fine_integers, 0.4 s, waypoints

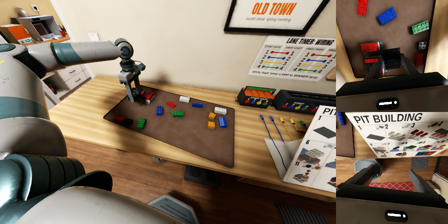R 415 -436 253, 0 0 -100, 0 -100 0, 128. L 545 418 85, -1 -1 -100, -100 -9 1, 63. Base. Head 23 46. Camera 128 32 500, 64 27 -72, 39 -92 0
41528,-43639,25318,-31414,-4,31,12800,54490,41785,8484,23134,-21104,-7,6270,0,0,0,4025,7945

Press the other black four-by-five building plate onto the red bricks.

41532,-43686,25300,-31401,-3,54,12800,62953,39538,8529,22786,-21667,34,5268,3,0,1,4022,7945
